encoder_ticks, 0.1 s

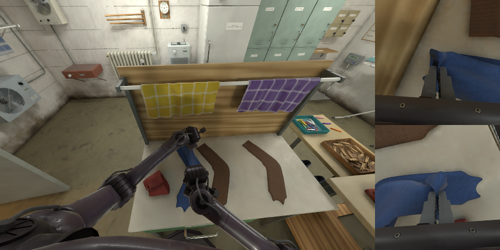R joints 11 11 -63 109 45 -103 126, 347 18 885, 11 3 -99, -95 30 -10, 4. L joints 32 10 -40 76 -23 -81 8, 611 88 883, 42 20 -89, -68 -58 -45, 4. Torso joints 810. Base. Head 9 45. Camera 136 12 1524, 70 11 -71, 15 -99 0
2171,2177,1331,3289,2564,872,3483,4,2412,2167,1588,2916,1789,1124,2136,4,810,0,0,2048,2145,2556

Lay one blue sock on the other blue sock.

2161,2145,1337,3245,2563,884,3475,4,2415,2181,1564,2905,1799,1127,2141,4,810,0,0,2048,2145,2556
